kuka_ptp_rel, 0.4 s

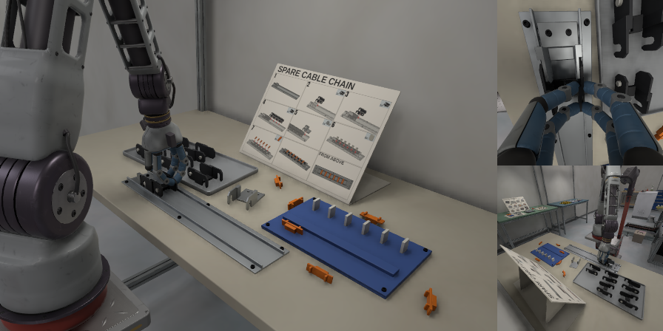R joints -33 20 132 -11 22 45, 660 212 880, 13 0 -99, 99 -3 13, 2, tips 18 -7 146, 18 10 147, -18 7 146, -18 -6 145. Torso joints 378. Base. Camera 154 -574 1341, 64 64 -42, 71 -70 3

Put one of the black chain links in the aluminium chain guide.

PTP_REL {A1 0.06, A2 0.32, A3 -0.04, A4 -0.13, A5 -0.28, A6 0.09}
GRIP(0.0)
